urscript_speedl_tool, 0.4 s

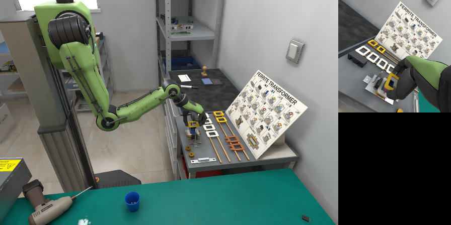R 112 583 811, 3 100 -2, 99 -2 12, 48, tips 15 15 124, 24 77 125, 6 77 126, -10 37 63. Base. Camera 1519, 0 54 84, 100 1 0

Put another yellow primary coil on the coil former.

speedl(in_tool([0.000, 0.000, 0.016, 0.00, 0.00, 0.00]), a=5)
rq_move(167)
set_thumb([0.000, 0.000, 0.000])
set_index([0.000, 0.000, 0.000])
set_middle([0.000, 0.000, 0.000])
set_ring([0.000, 0.000, 0.000])
set_base([0.000, 0.000, 0.000])
